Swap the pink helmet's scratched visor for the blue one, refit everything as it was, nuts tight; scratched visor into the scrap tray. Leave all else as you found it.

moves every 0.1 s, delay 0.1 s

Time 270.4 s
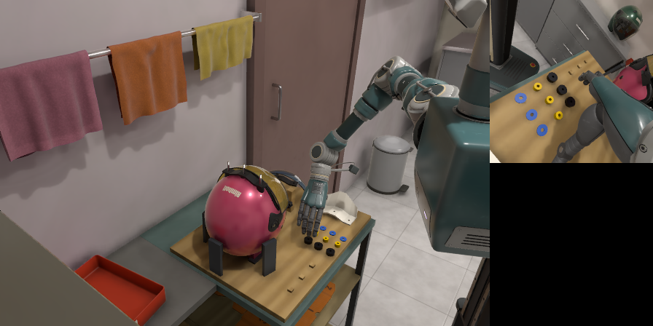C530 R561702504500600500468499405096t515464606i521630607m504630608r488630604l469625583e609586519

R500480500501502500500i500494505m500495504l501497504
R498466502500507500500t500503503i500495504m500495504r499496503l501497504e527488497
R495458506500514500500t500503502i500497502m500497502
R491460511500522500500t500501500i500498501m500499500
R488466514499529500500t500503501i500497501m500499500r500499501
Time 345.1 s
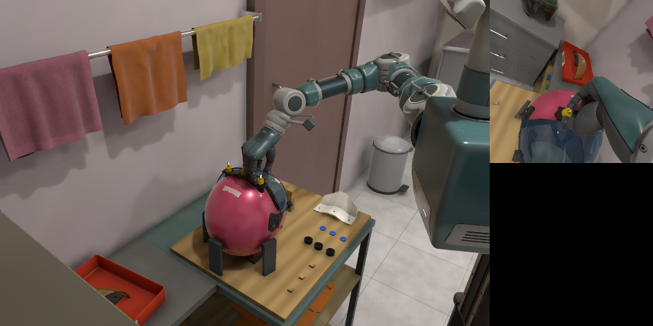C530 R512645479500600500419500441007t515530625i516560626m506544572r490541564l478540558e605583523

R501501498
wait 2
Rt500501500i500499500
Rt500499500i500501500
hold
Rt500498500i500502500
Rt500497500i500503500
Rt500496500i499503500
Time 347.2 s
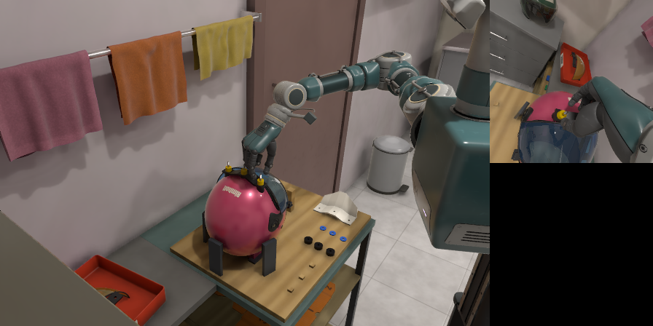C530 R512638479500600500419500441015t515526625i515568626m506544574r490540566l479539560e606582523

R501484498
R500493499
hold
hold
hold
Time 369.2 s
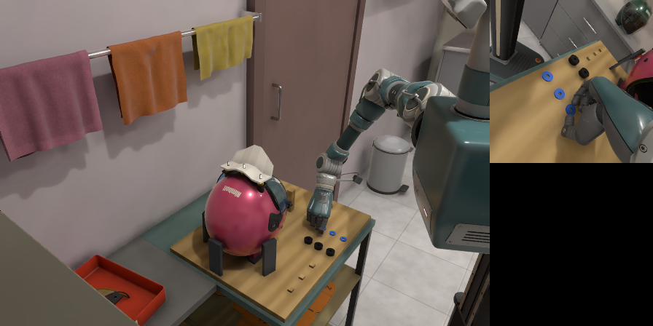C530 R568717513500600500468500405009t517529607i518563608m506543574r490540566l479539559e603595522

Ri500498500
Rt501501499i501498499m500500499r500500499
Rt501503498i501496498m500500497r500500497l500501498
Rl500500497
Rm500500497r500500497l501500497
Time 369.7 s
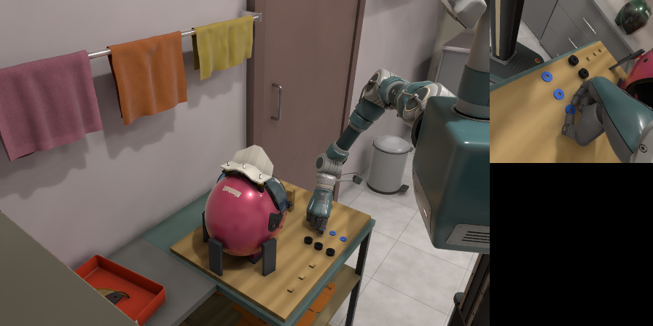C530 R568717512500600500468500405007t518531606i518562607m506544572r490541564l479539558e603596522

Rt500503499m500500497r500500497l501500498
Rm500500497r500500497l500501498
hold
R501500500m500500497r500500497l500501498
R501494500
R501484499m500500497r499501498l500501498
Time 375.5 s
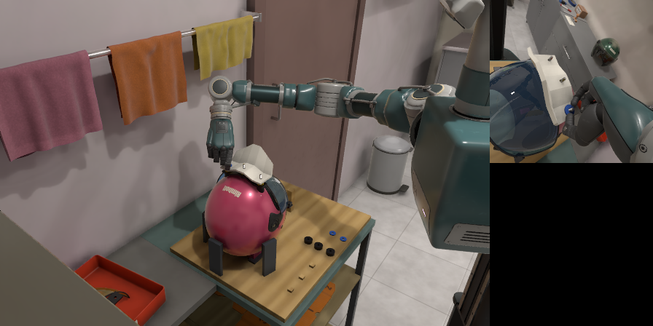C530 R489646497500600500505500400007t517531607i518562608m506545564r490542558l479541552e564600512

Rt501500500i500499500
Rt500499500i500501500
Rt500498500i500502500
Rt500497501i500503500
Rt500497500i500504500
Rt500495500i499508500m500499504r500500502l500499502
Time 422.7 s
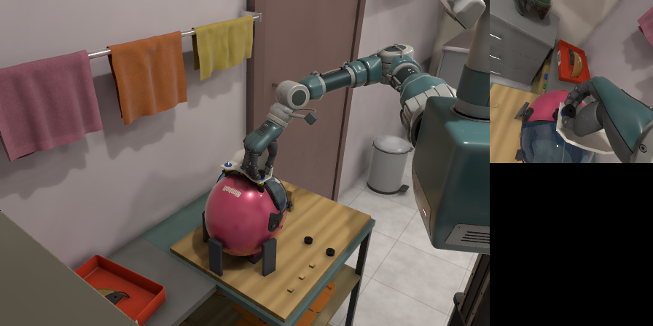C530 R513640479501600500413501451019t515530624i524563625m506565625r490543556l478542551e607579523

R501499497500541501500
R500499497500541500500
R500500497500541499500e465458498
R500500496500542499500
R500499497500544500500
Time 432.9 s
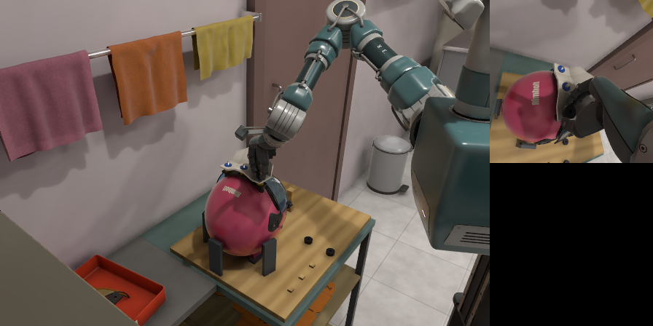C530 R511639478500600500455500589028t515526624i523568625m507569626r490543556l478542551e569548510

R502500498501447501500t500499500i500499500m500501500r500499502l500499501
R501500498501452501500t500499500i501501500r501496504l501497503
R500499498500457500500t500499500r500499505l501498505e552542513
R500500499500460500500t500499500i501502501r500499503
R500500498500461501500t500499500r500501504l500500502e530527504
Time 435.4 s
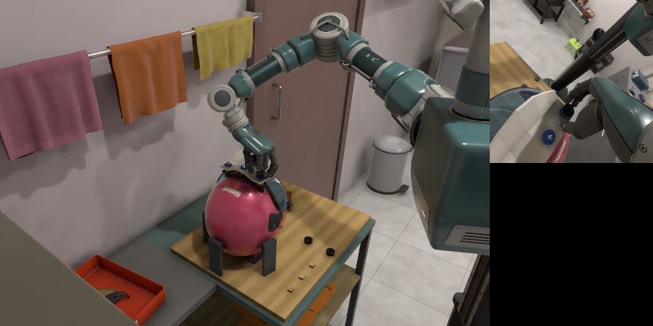C530 R511639479500600500592500460032t515524624i524570626m507570625r490541566l478539560e557556507

hold
R500502498500501500500t500502500i500496500m500497500
R501503498t500505500i500494500m500495500
R501502499500502500500m500495500e499499499
Rt500501500i499498499m500499500
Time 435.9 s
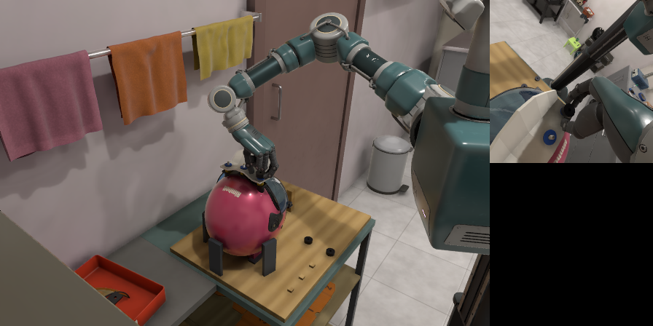C530 R511640479500600500591500459027t515526624i524567626m507568625r490541566l478539560e556556507

R501500499500502500500t501506499i499495499m500497499l500500499
R500500499500505500500t501513496i499491497m499493497r500500497l501500497
R501500499500524501500t502521493i498487496m499490496
R502499500500544501500t502519493r500500497l501501497
R503499501500556500500i498487496m500489496r500500497l501501497
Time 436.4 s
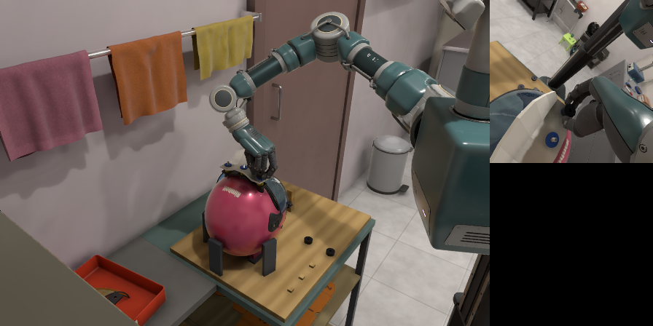C530 R511640479500600500584500446020t515530623i524565625m506565625r490540563l479539557e558556508

R503499500499558500500t503518494
R502499499499558500500m500490497r500500497l500500498
R502499499499558500500t503517495i498488497m500491497l500500498
R502499499500558500500t502515495i498490497m500492497r500501497l500500498e556513515
R502500498500556501500t502512497i498491498m500493498l500501498
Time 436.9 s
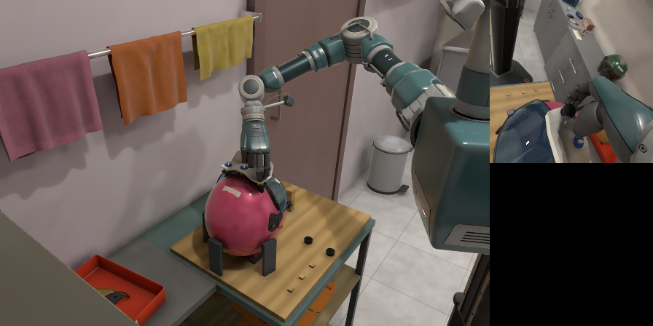C530 R512640479501600500501500400020t515530623i524565625m506565625r490540559l479540553e582561519

R501500497500550501500t502510498i499492498m500494498
R501500497499544501500t501509498m500495498r499501499e534513503
R500500497499540500500t501508498i499493498r499501499l500501499
R500500496500533500500t501507498i499494498m499496498e511485497
R500500497500527500500t501506498m499497499r500501499e501472494
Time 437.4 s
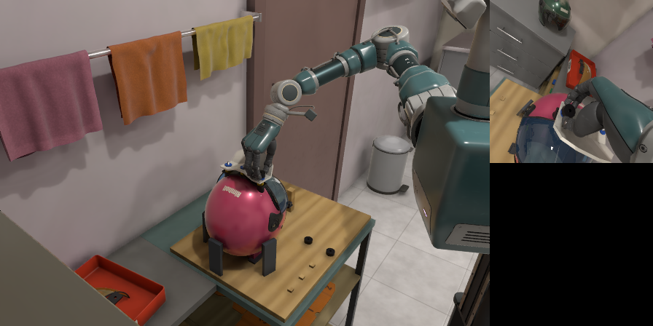C530 R513640479500600500425500434021t515529624i524564626m507565625r490542557l478541551e602565522

R500500498500524500500t502507498i499495499e491459489
R501500497500523500500t502512497i499494499m500496499
R502500496500522500500t502517495i498491498m500494498
R501501496499528500500t502517495i498491497
R501501497499535500500t503515496m500493498
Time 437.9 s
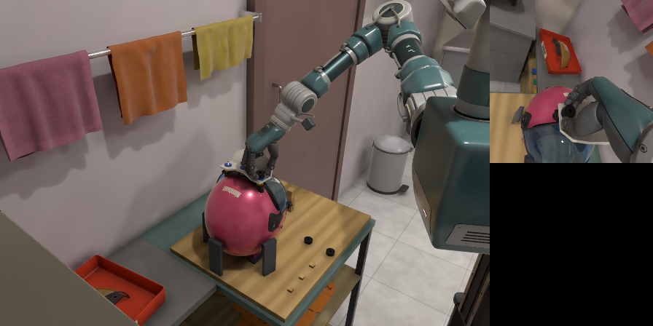C530 R512640479500600501404501471020t514529624i524564626m506565625r490543556l478542551e599551518

R501500498500541500500t504513497e491526507
R500500499500545500500i499492498
R499500497500547500500t504512497i499492498m500494498
R500500497500551499500t503511497i499493498m500495498
R500500498500555499500t503509498i499494498m500496499
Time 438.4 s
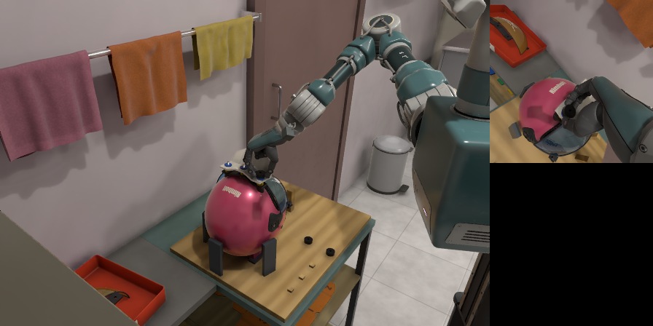C530 R512640478500600500409500540020t515529624i524564626m506564625r490543556l478542551e591556519

R500500499500558499500t502508498m500497499
R500500499500558500500t502507499i499495499
R501500499500544500500
R502500499500523499500t502508498
Rm500498500
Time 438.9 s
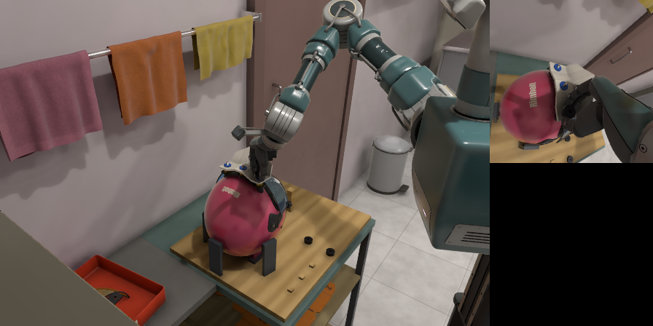C530 R511640478499600500476500597021t515528624i524563626m506564625r490543556l478542551e562547507

Rt502506499i499496499m500499500r500500501l500500501
Rt502505499
Rr500500502l501499502
Rt501504499i500497499
R501498498t501502500i500498500m500499500l500500501
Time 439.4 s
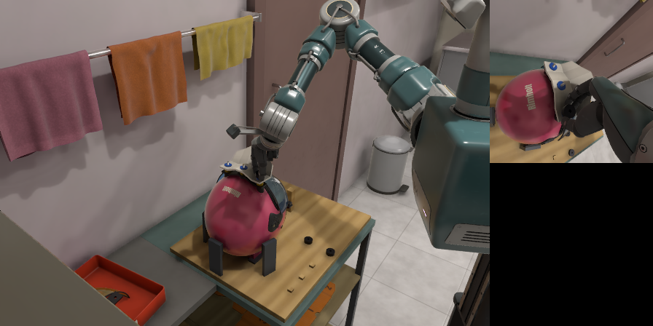C530 R512640478500600500483500598021t515528624i523564626m506565625r490543557l478541552e561547506

R501497499500499500500t499500500i499500500m500501500r500500499l499501499
R501496499500498500500t500499500i500501500
R501497499500497500500t500499500i500502500m500502500
R501498498500484500500t500498500i500502500m500502500
R501500498500463500500t500496500i500503500m500503500
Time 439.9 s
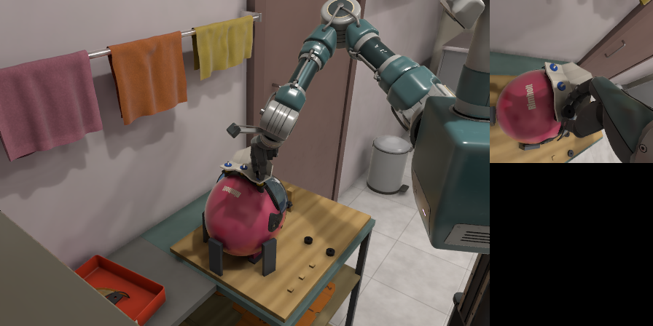C530 R512639478500600500480500598025t515527624i524566626m506567626r490542557l477542552e562547507

R502500499500448501500t500497500i500503500m500504500
R503500499501443501500
R503499498501445501500i500503500m500501500r500500502l501499502
R502499498500450501500i500501500r500498503l501499503
R501500498500454501500i500501499r500497504l501498505
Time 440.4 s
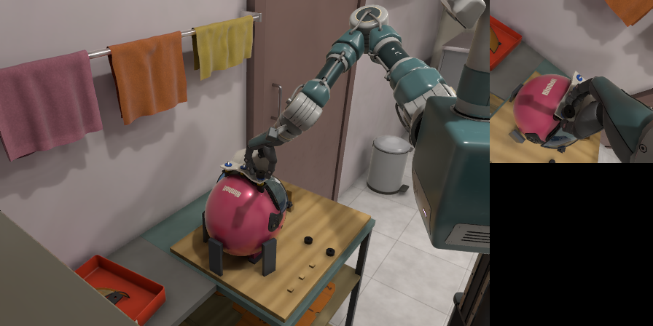C530 R512639478501600500415501552032t515524624i524570626m506571626r490542558l478542552e587554518

R500500498500458501500i500500499r500498504l500499503
R500500498500461501500r500499503l500500503e522506500
R500500498500463501500r500500502l500500502
R499499500501467501500r500500502e497470493
R499499500501471501500r500500502
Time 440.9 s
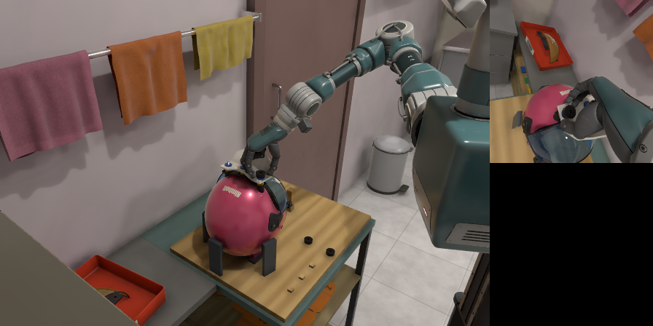C530 R513639478501600499402501482033t515523624i524571625m506571626r490539563l478540558e603561521

R500499501501473501500l501500501
R501499500501472500500r500501501e501526506
R502500500501468500500r500501501
R502500500501463500500l500499501
R501500500500458500500
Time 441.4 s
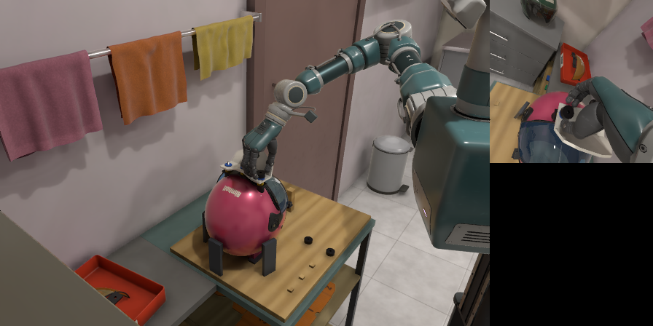C530 R512639479500600501424501435033t515523624i524571625m506571626r490540566l479540559e602564522

R500499499500452500500
R500498498500446500500
R500498498500442501500
R500499498500442501500
R500500498500442500500
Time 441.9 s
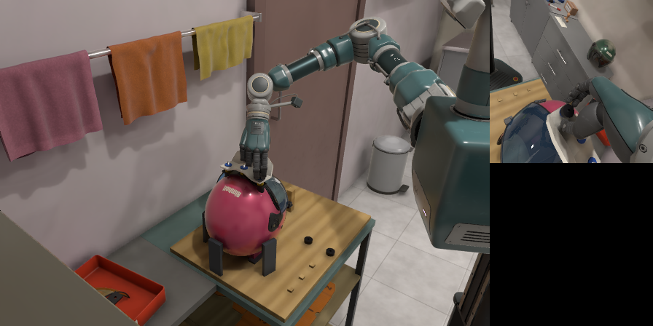C530 R512639479500600500500500400033t515523624i524571625m506571626r490540566l478539560e582560519

R500500498501442500500
R500499498501442500500
R500499499501445500500
R501499499501463500500
R501500500501484500500
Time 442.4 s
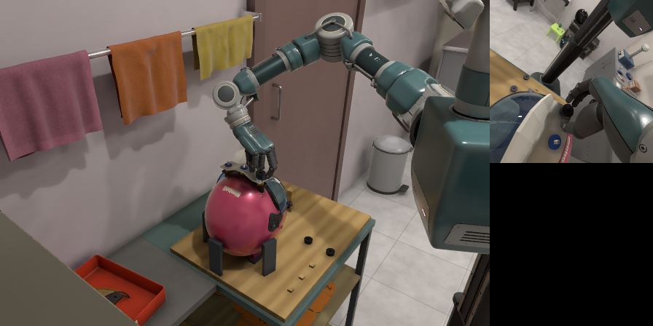C530 R511639479500600500585500447033t515523624i524571625m506571626r490540566l478539560e559556509

R502499500
hold
hold
hold
R501502498500501500500t500505500i500496500m500494499
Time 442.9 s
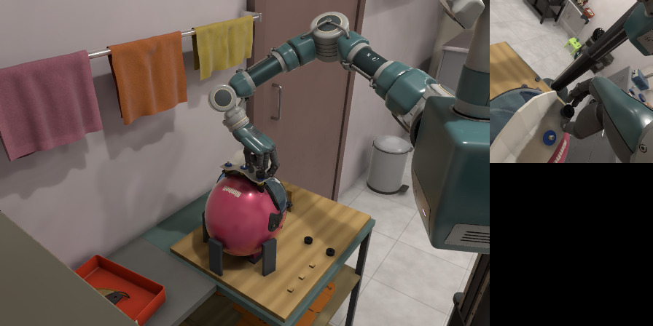C530 R512639479500600500591500460033t515523624i524571625m506571626r490540566l478539560e556556507

R501503499
R501503499500502500500t500505500i500496500m500495500
Ri500499500m500499500
R501500499500502500500t501513496i499494498m500494497r500500498l500500498
R501500499500505500500t502521493i499490497m500490496r500500497l501500497
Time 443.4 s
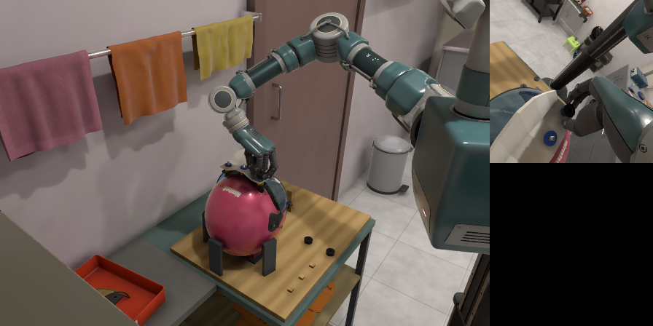C530 R512640479500600500591500458023t515529624i524567625m506566626r490540566l478539560e556556507

R501500499500524500500t502519493r500500497e513501508
R502499500500544501500t503519493i499490497m500490496r500500497l501501497
R503499500500555501500i498490497r500500497
R503499500499558500500r500500497l500500498
R503499499499558500500t502517494m499491497r500500497l500500498
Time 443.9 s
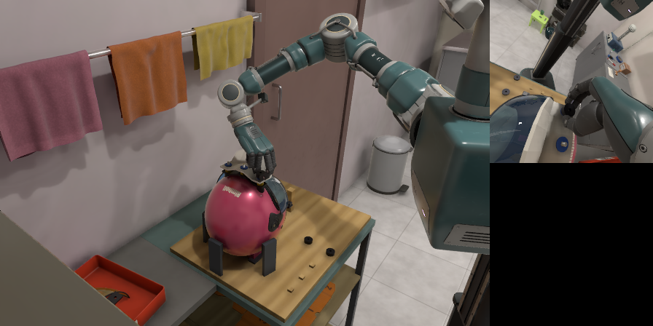C530 R512640479500600500558501418019t515532623i524566625m506565624r490540561l479540555e566557513

R503499498500557500500
R503500498500556500500t502515495i499491498m500492497r500501497l500501498e554511514
R502500498500555500500i499492498l500501498
R502500497500550501500t503514495
R501500497500544501500r499501499l500501499
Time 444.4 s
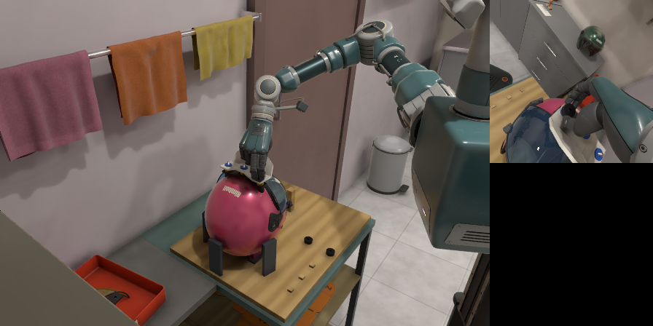C530 R512640480501600500462501408019t514532623i524566625m506565625r490541557l479541552e592562521

R501500496500539500500t503514496i499493498m499493497e522500500
R500500496500533500500t503516495i499492498m499492497r500501499e508476495
R500499497500527500500t503518494i499491498r500502499e496458490
R501500497501524500500t503520493i498489497m500490497e492460489
R502500497500523500500e497482494
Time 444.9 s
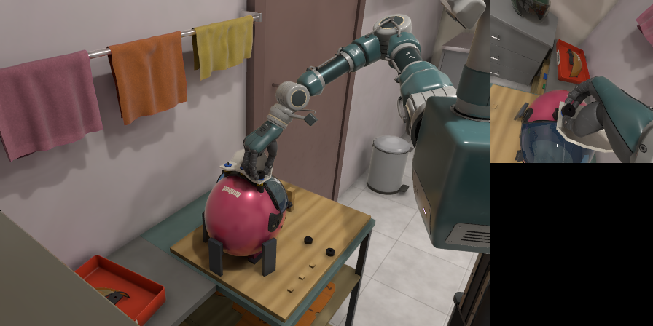C530 R512640479500600500413500450019t515531623i524566625m506565624r490542556l478542551e601556520

R502500497500524500500t502519494e506509503
R502501497500530500500
R501501497500536500500t503517495i499491498m500492497
R501500498500540500500t503515495i499492498
R500500498500544499500t503514496m500493498
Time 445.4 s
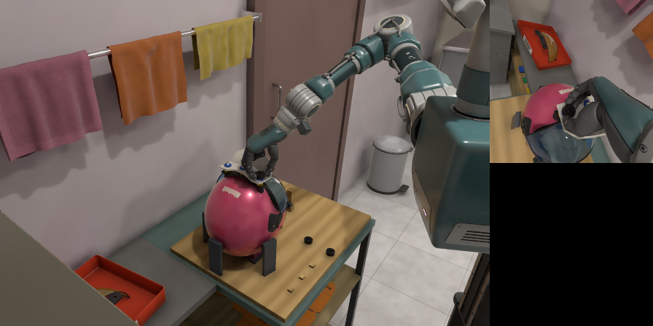C530 R512640478500600500400500497019t514531623i523566625m506565625r490543556l478542551e601560521

R499500497500547499500t502512497i499493498m500494498
R499500497500551500500t502511497
R500500499500555500500t502510497i500494498m500495498
R500500500500558499500i500495499
R500500501500558499500t502511497
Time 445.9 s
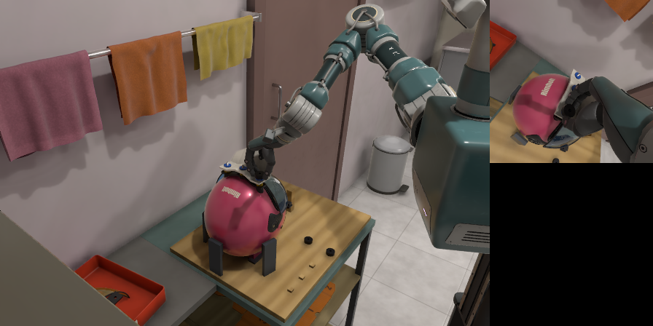C530 R512640478499600499431500572020t515530624i523565625m506564625r490543556l478542551e577551515

R500499500501543499500t502514497i499495499
R501499499501521499500t503515496i499494499m500495499
Rt503514496i499495499
Rt503512497m500496499
R501500500t503509498i499496499m500497499
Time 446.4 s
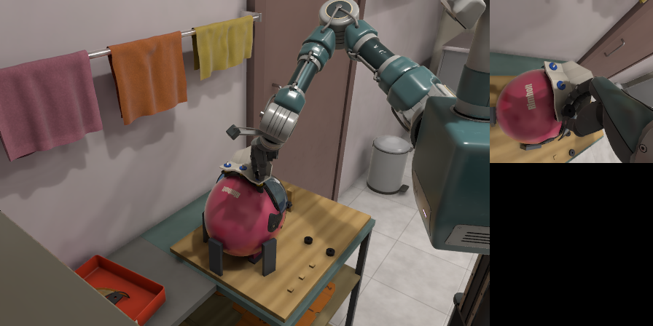C530 R512640478500600500482500598020t514530624i524565625m506564625r490543556l478542551e561547506

Rt502508498i499497499
Rt502507498m500498499
R500498499t501503500i500499500m500499500
R501496499500499500500t500501500i501500500m500501500
R501496499500498500500t500499500i500501500m500501500
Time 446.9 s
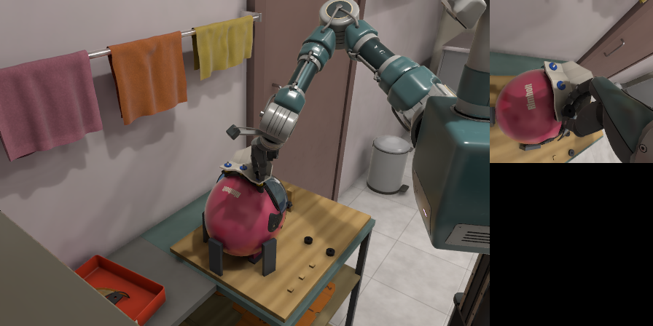C530 R512640478500600500482500598021t514529624i523565625m506564625r490543556l478542551e561547506

R501497499500496500500i500502500m500502500
R501499498500480500500t500498500i500503500m500502500
R501499498500459500500t500496500i500504500m500504500
R503500499500446500500t500497500i500502500m500504500
R504499499500443501500i500501500m500502500r500499501l500499501
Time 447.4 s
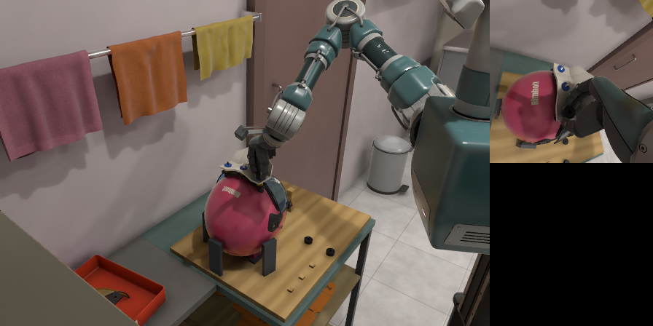C530 R511639478500600500455500589028t514526625i524569625m506568625r490543556l478542551e568548510

R503500498501446501500t501499500r500499502l500499504
R501500498501452501500r500498506l500499503
R500500498500457500500r500499504l501499505
R500500498500459500500m501500500r500497504l501499504
R501500498500461501500r500498503l501499504e527514502
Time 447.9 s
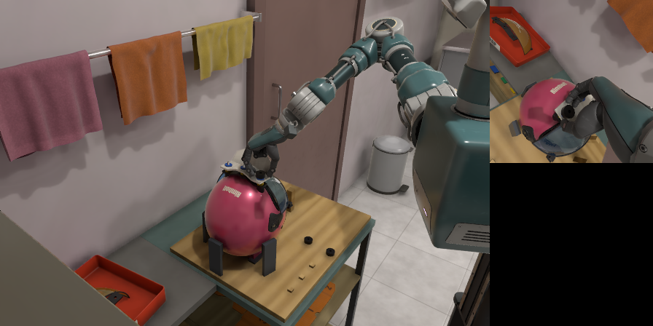C530 R512639478501600500402501521031t515524624i524570625m506570625r490541561l478540555e598562521

R501500498500462501500r500499503l500500502
R500499500501466501500e501481496
R499499500501469501500r500500502l500500501
R500499500501470501500r500501502e498510502
R501499500500468500500
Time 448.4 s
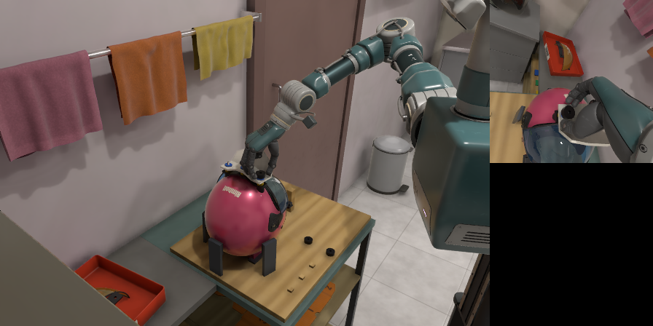C530 R512639479500600500409500459032t515524624i524570625m507570625r490539565l478539559e603561521

R502500500500464500500
R501500500500460500500
R501499500501456500500
R500499498501449500500
R500499498500444501500
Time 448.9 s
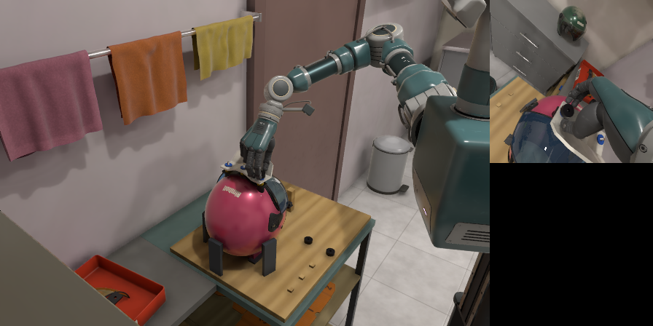C530 R513639480501600501453501412032t515524624i524570625m507570625r490540566l478539560e595563521

R499499498500442501500
R500499499500442500500
R501499498500442500500
R501499498501442500500
R500500499501442500500
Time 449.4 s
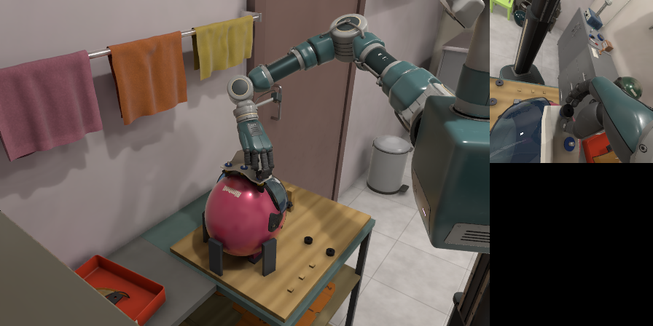C530 R512639479500600500549500413032t515524624i524570625m507570625r490540566l478539560e569558514

R500500499501453500500
R501499499501474500500
hold
R502499500
hold
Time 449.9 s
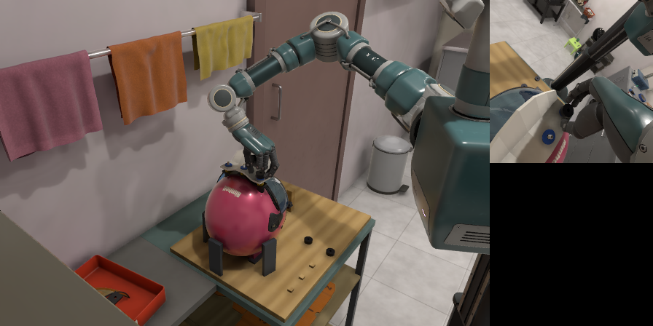C530 R511639479500600500592500460032t515524624i524570625m507570625r490540566l478539560e557556507

hold
R500502498500501500500t500503500i500498500m500498500
R501504498t500506500i500495500m500495500
R501503499500502500500t500505500i500495500m500495500
Rt500504499i500498499m500498499
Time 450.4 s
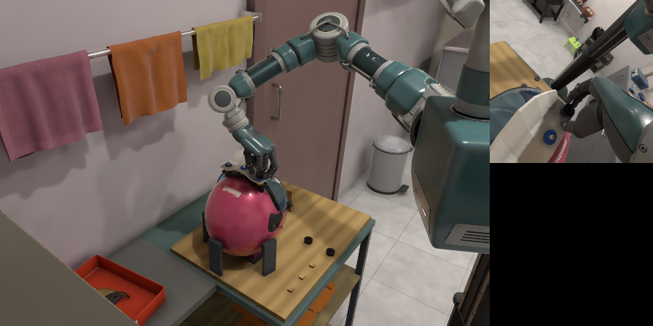C530 R511640479500600500591500459027t515526625i524568625m507569625r490540566l478539560e556556507

R500500499500502500500t501513496i499494498m499494497r500500498l501500498
R500500499500505500500t502516495i499492498m499492497r500500497
R501500499500524500500t502521492i498489497m499489496r500500497l501500497
R502499500500544501500t503524491i498487496m500487495r500500497e527503516
R504499500500556500500i498485496m500486495r500500497l501500497
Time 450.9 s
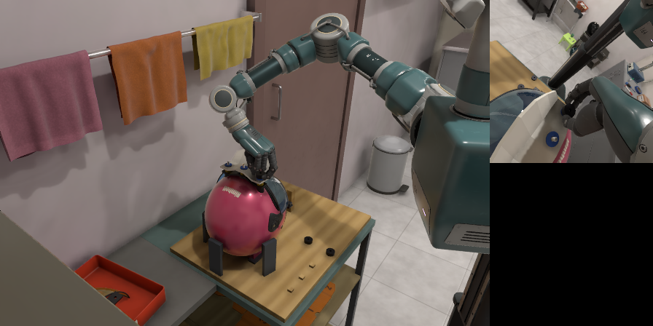C530 R511640479500600500584500446019t515532623i524566625m506566625r490540564l479539557e558557509

R503499500499558500500t502520493i498487497m500488496r500500497
R502499499499558500500t502521492r500500497l500500498
R502500498500557501500t502518494i498490497m500491497r500500497l500500498
R502500498500556501500t501514495i498492497m500493497l500500498
R502500498500555500500t501510497i499494498m500495498r500501498l500501498
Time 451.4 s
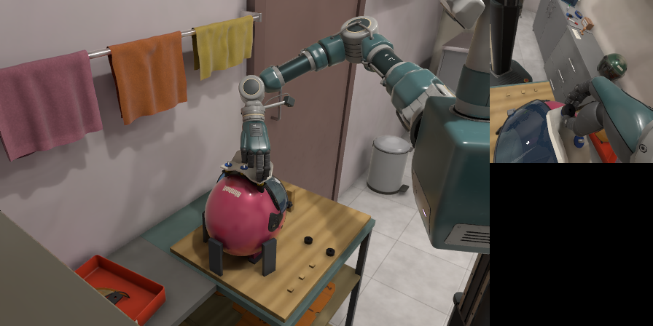C530 R512640479500600500500500400019t515532623i524565625m506566625r490540559l479539554e582560519

R501500498499550500500t501508498i499495499e545516507
R501500497499544500500t501510497i499493498m500494498
R500500496500539500500t501512497m500493498r499501499l500501499e525501501
R500500496500534500500e510479496
R500499497500529500500t501513496r499501499l500501499e498462491
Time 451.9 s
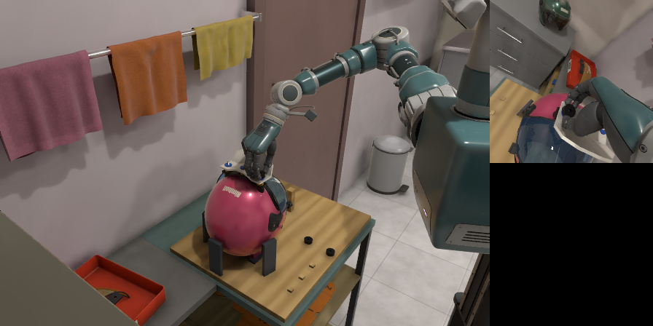C530 R513640479500600500425500434020t515531624i524565625m506566625r490541557l479541552e602565522

R501500497500526500500r500502499e495467491
R501500497499525500500e500491497
R501500497499527500500t502512497m500494498e507517505
R501501498499533499500
R501500498500537499500
